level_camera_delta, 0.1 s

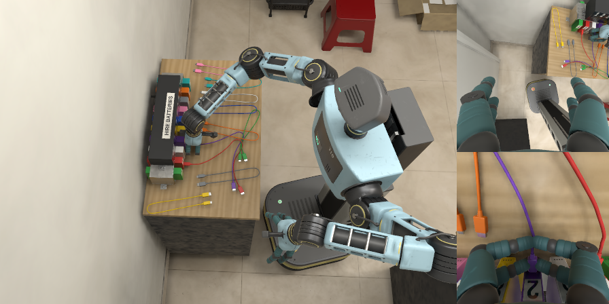R -158 1621 735, -8 100 0, -5 0 -100, 0, tips 19 -5 107, 19 5 108, -19 11 107, -19 -11 108. L 122 1280 283, -34 93 14, -1 -15 99, 112, tips 19 66 131, 19 -66 131, -19 -66 131, -19 66 131. Base. Camera 2435, -1 92 40, 100 1 0

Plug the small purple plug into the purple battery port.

R498500500500500499500t500503495i500492491m500490492r500511491 L497501500500500500500 B500500500
